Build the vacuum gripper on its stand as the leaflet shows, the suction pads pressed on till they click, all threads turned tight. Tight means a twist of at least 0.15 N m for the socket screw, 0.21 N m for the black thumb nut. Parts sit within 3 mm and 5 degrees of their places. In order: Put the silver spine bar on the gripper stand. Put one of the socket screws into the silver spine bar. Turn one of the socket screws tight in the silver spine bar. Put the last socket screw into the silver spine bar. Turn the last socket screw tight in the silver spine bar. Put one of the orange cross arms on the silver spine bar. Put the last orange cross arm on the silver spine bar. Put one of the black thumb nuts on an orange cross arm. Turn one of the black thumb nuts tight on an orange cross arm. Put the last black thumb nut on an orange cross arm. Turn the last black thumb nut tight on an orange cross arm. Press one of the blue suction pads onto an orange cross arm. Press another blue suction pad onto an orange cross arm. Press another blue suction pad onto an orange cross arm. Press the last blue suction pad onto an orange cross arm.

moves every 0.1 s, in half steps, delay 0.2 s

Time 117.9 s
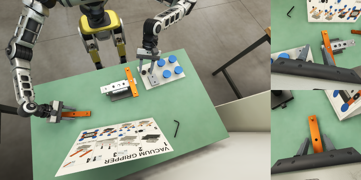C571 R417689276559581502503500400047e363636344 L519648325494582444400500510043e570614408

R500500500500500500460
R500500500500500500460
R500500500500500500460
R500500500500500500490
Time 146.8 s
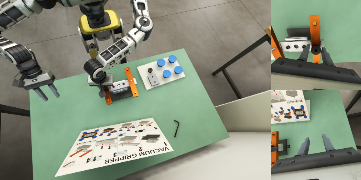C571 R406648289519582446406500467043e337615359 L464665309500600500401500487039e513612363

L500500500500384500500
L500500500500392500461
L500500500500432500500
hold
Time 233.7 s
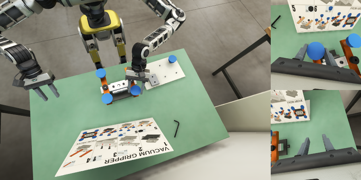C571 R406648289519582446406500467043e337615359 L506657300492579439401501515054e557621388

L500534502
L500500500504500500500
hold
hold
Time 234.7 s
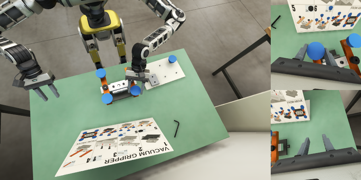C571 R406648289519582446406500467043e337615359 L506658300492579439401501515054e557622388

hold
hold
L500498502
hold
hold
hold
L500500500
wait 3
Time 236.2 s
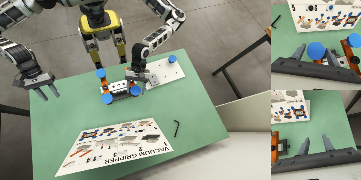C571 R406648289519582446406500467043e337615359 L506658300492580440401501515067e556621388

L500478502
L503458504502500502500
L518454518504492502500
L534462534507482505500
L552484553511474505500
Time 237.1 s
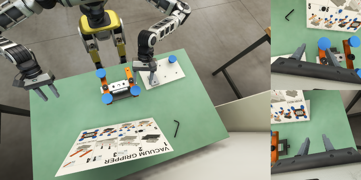C571 R406648289519582446406500467043e337615359 L517649311499584445400496495067e563617395

L556522557512462503500
L556520555510462503500
L554518555510462501500
L552518555508460501500
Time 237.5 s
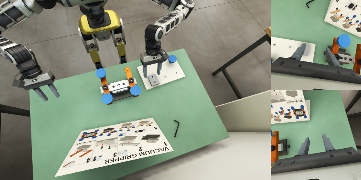C571 R406648289519582446406500467043e337615359 L530653325510589455406493466067e569617405

L552518553506460499500e514490536
L554518553506460499500
L554516555504460498500
L554516557502460496500
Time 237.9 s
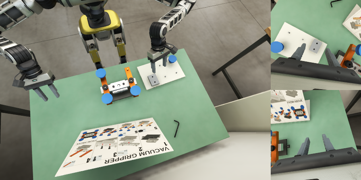C571 R406648289519582446406500467043e337615359 L542657336522591465420495440067e572616414

L557518559503460494503
L559520562503460494500
L561522564501462494500
L563524564499464494500
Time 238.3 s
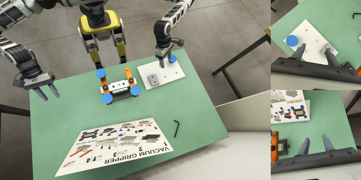C571 R406648289519582446406500467043e337616359 L554661349533591475443498418067e575616423

L563528564497466492500
L546528550499476494500
L529522530500488496500
L513512512500494498500
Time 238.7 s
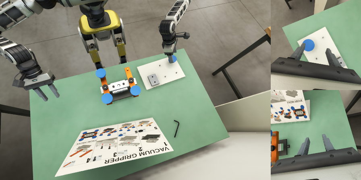C571 R406648289519582446406500467043e337615359 L566665361542589484465500406070e576614436

L503504504
hold
hold
L500522500
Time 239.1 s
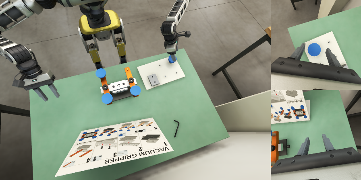C571 R406648289519582446406500467043e337616359 L572669367546588488474500404070e576613439

L500544500
L500550500
L498544500
L500534500
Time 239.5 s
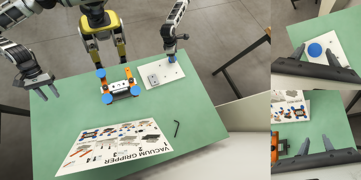C571 R406648289519582446406500467043e337616359 L572675367546588488474500404070e576615439

L500524500
L500514500
hold
hold
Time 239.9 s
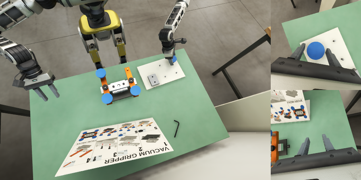C571 R406648289519582446406500467043e337616359 L572682367546588488474500404070e576617438

L500500500498500500460
L500500500498500500460
L500500500500500500460
L498500500500500500490
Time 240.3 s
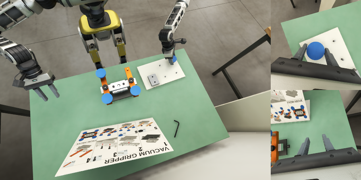C571 R406648289519582446406500467043e337616359 L572682367546588487474499404054e576617438

L498500500500500500490
L500500500500500500490
hold
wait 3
L500478500
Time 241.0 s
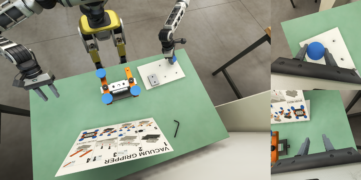C571 R406648289519582446406500467043e337616359 L572682367546588487474499404054e576617438

L496458498500504500500
L473444487500518500500
L448442478502530500500
L429448469500540500500
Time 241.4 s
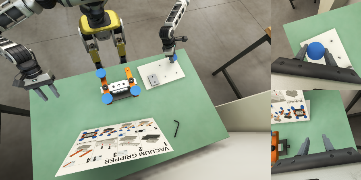C571 R406648289519582446406500467043e337616359 L571676367545588486471499404054e576616439

L422460464500546500500e500498468
L420468464500548500500e500500466
L422472464500548500500e498502464
L425476467500548500500
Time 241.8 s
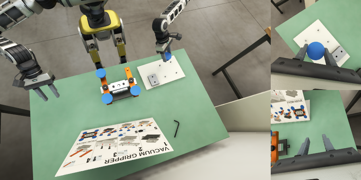C571 R406648289519582446406500467043e337616359 L555666360539588472442500418054e576615434

L427478469500548500500
L427478469500548500500
L427478471500548502500
L427476471500548502500
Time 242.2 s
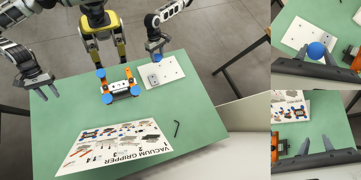C571 R406648289519582446406500467043e337615359 L538660353527588460417500445054e575616426

L425476471500548500500
L423476471500548500500
L419476468500548502500e482496445
L415476468500548502500e477492439
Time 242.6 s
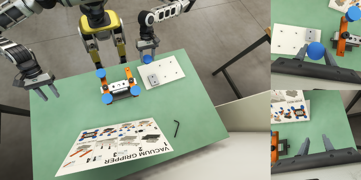C571 R406648289519582446406500467043e337615359 L521655347510588454402500479054e573617417

L411476467500546500500e472496432
L413482469500540500500e466500431
L425492473500530502500e467498442
L456506483500516502500e478508467
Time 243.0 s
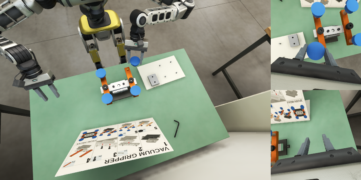C571 R406648289519582446406500467043e337615359 L503650339493588453401500514054e568616403

L485518494500506500500e493510491
L498516500
hold
hold
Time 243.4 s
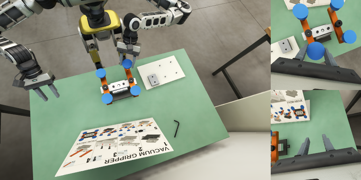C571 R406648289519582446406500467043e337615359 L494652336488588455403500525054e563617395

hold
L502502500
L502506500498498502500
L500510500
L500512498
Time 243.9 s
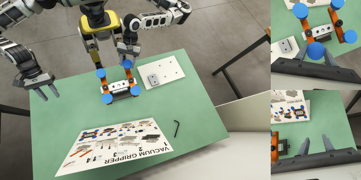C571 R406648289519582446406500467043e337616359 L494652336488588454403500525054e563617395

L500512498
L500510500
L500510500
L500512500
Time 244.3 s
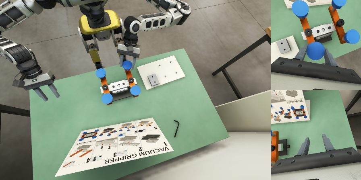C571 R406648289519582446406500467043e337616359 L494655336488588454403499524054e563619396

L500512500
L500510500
L500510500
L500512500
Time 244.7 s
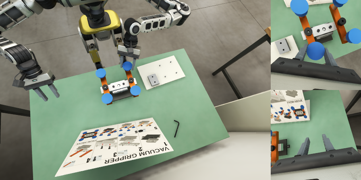C571 R406648289519582446406500467043e337616359 L494657336488588454403499524054e563620396

L500516502
L502520502
L502524502
L500530500
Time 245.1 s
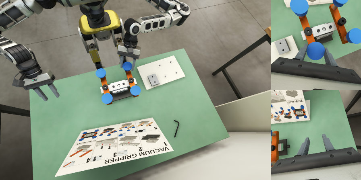C571 R406648289519582446406500467043e337615359 L494658336488587452403500524054e563621397

L500500500502500498500
hold
hold
hold
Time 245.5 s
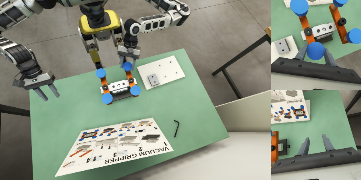C571 R406648289519582446406500467043e337616359 L494658336488587453403499524054e564621397

hold
hold
L502496502502500498500
L502494502
L500492502
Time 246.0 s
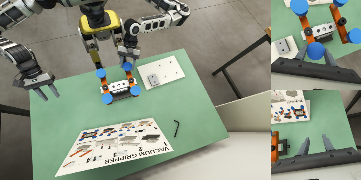C571 R406648289519582446406500467043e337616359 L494658336488587453403499524054e563621397

hold
hold
L500500502
hold
hold
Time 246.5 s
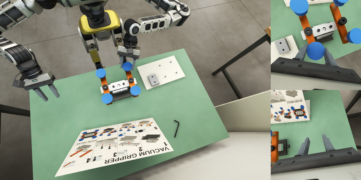C571 R406648289519582446406500467043e337616359 L494658336488588454403500524054e563621396

hold
L500500500
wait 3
L500500500500500500514
hold
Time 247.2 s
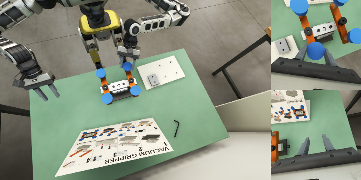C571 R406648289519582446406500467043e337616359 L494658336488588454403500524054e563621396

hold
L500486500
L500464502
L501442506
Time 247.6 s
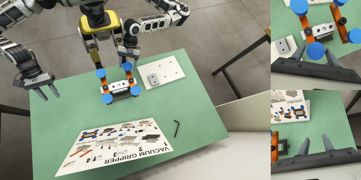C571 R406648289519582446406500467043e337616359 L494658336488588454403500524068e563621396

L501428510
L502420516
L501412524
L501424526
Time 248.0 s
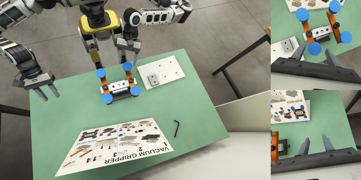C571 R406648289519582446406500467043e337616359 L494644338488588454403500524068e563615395

L502450520
L501474510
L502492504
hold
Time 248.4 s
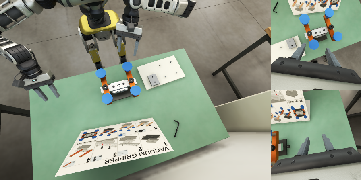C571 R406648289519582446406500467043e337616359 L495630343488588454403500524068e564607394

hold
hold
hold
hold
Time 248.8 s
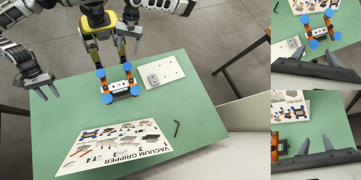C571 R406648289519582446406500467043e337616359 L495630343488588454403500524068e564607395

hold
hold
hold
hold
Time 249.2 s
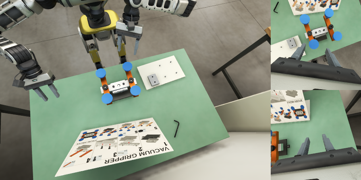C571 R406648289519582446406500467043e337616359 L495630343488588454403500524068e564607395

done
